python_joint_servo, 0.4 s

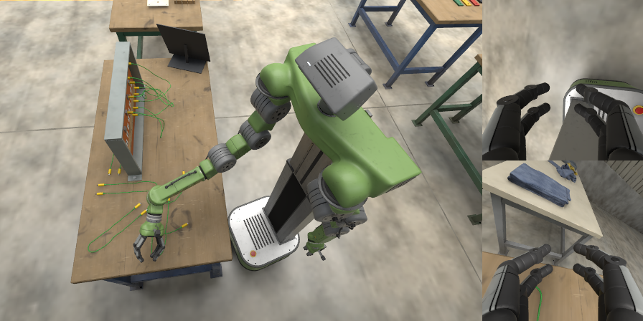R joints -7 14 36 32 75 -61 -4, 683 47 963, 46 74 -50, 85 -20 49, 34, tips 18 -25 146, 18 25 146, -18 25 146, -18 -25 147. L joints -17 -43 24 21 0 -22 -153, -146 274 571, -27 11 -96, 96 1 -27, 40, tips 18 28 147, 18 -28 147, -18 -28 147, -18 28 147. Torso joints 824. Base. Camera 485 329 2112, -26 -42 -87, -92 39 8
right.servo_j([-0.121, 0.249, 0.625, 0.557, 1.308, -1.072, -0.075])
right.gripper.move(0.034)
right.move_thumb(0.018, -0.025, 0.146)
right.move_index(0.018, 0.025, 0.146)
right.move_middle(-0.018, 0.025, 0.146)
right.move_ring(-0.018, -0.025, 0.147)
left.servo_j([-0.295, -0.757, 0.413, 0.373, 0.003, -0.379, -2.669])
left.gripper.move(0.040)
left.move_thumb(0.018, 0.028, 0.147)
left.move_index(0.018, -0.028, 0.147)
left.move_middle(-0.018, -0.028, 0.147)
left.move_ring(-0.018, 0.028, 0.147)
torso.move(0.824)
base.move(0.000, 0.000, 0.000)

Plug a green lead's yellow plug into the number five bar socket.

right.servo_j([-0.178, 0.179, 0.592, 0.593, 1.162, -0.419, -0.026])
right.move_middle(-0.018, 0.024, 0.146)
right.move_ring(-0.018, -0.025, 0.146)
left.move_index(0.018, -0.028, 0.146)
left.move_middle(-0.018, -0.028, 0.146)
left.move_ring(-0.018, 0.028, 0.146)
